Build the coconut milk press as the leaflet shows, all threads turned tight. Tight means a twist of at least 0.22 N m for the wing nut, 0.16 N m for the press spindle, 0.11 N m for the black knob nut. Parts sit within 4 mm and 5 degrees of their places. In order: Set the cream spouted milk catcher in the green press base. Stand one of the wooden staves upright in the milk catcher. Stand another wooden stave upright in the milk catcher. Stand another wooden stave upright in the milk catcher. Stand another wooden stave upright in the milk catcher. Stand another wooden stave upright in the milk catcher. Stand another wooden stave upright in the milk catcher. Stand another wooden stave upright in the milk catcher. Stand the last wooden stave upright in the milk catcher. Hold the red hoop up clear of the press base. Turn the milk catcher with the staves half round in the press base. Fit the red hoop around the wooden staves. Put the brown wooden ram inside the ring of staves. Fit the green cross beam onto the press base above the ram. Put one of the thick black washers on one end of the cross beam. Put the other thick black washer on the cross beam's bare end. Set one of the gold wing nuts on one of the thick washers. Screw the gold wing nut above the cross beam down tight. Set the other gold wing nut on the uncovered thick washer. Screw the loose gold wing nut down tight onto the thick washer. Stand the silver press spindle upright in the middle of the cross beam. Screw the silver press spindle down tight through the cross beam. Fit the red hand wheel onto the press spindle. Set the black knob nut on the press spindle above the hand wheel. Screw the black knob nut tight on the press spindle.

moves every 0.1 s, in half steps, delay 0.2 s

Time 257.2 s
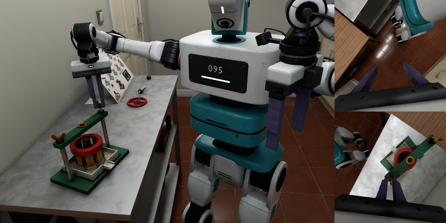C527 R432612477501600500403501477015e438570547 L561590377500600500577500564094e626556359

R500512500
R500510500
R500500500
hold
hold
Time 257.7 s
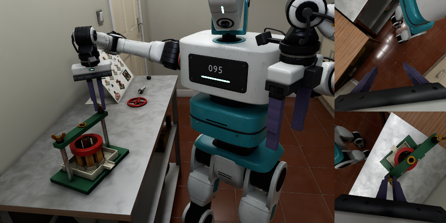C527 R432614477500600500403501477015e438570547 L561590377500600500577500564094e626556359

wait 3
R500500500500546500500
R499500498500592500500
R499500498500608500500
R500500500500608500500
R500500500500608500500
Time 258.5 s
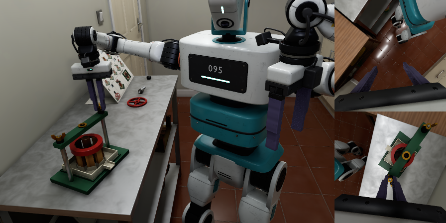C527 R432614477501600500402501522015e438571547 L561590377500600500577500564094e626556359

R500500500500608500500
R500500500500608500500
R500500500500600500527
R500500500500562500500
hold
